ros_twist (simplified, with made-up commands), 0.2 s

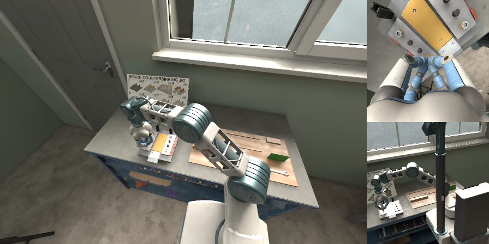R 380 489 87, 0 0 -100, -100 2 0, 5, tips 0 -12 158, 13 0 157, 0 13 157, -13 0 157. Base. Camera 17 182 728, 65 16 -74, 24 -97 0

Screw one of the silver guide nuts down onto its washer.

twist: {linear: {x: 0.001, y: 0.001, z: -0.007}, angular: {x: 0.00, y: 0.00, z: 0.55}}
gripper: {position: 0.005}
thumb: {thumb_x: 0.000, thumb_y: 0.000, thumb_z: 0.000}
index: {index_x: 0.000, index_y: 0.000, index_z: 0.000}
middle: {middle_x: 0.000, middle_y: 0.000, middle_z: 0.000}
ring: {ring_x: 0.000, ring_y: 0.000, ring_z: 0.000}
cmd_vel: {linear: {x: 0.000, y: 0.000}, angular: {z: 0.00}}
